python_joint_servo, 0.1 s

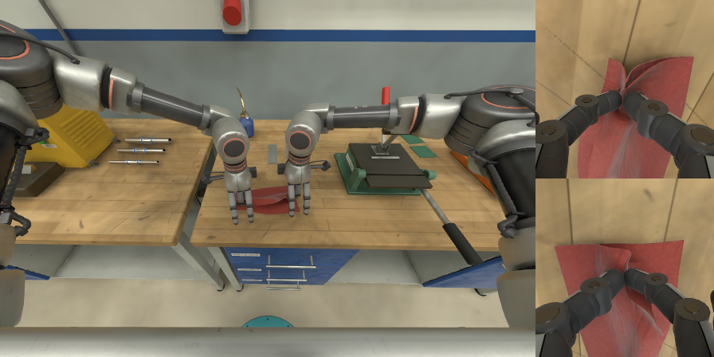R joints 98 26 -106 98 -84 77 61, 497 -85 43, 0 0 -100, -99 -14 0, 0, tips 0 -10 146, 23 78 145, 0 7 148, -23 78 145. L joints 113 21 -127 103 -72 59 79, 471 85 42, 0 0 -100, 99 15 0, 0, tips 0 8 144, 23 -78 145, 0 -10 147, -23 -78 145. Torso joints 672. Base. Head 0 48. Camera 129 0 520, 67 0 -74, 0 -100 0
right.servo_j([1.712, 0.457, -1.853, 1.703, -1.475, 1.336, 1.072])
right.gripper.move(0.000)
right.move_thumb(0.000, -0.010, 0.146)
right.move_index(0.023, 0.078, 0.145)
right.move_middle(0.000, 0.007, 0.148)
right.move_ring(-0.023, 0.078, 0.145)
left.servo_j([1.979, 0.362, -2.210, 1.798, -1.259, 1.036, 1.375])
left.gripper.move(0.000)
left.move_thumb(0.000, 0.008, 0.144)
left.move_index(0.023, -0.078, 0.145)
left.move_middle(0.000, -0.010, 0.147)
left.move_ring(-0.023, -0.078, 0.145)
torso.move(0.672)
base.move(0.000, 0.000, 0.000)
head.move(0.001, 0.839)

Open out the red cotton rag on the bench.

right.move_thumb(0.000, 0.009, 0.136)
right.move_middle(0.000, -0.021, 0.131)
left.servo_j([1.965, 0.351, -2.221, 1.819, -1.285, 1.012, 1.413])
left.move_thumb(0.000, -0.007, 0.137)
left.move_index(0.023, -0.077, 0.145)
left.move_middle(0.000, 0.015, 0.133)
left.move_ring(-0.023, -0.077, 0.145)
head.move(-0.001, 0.839)
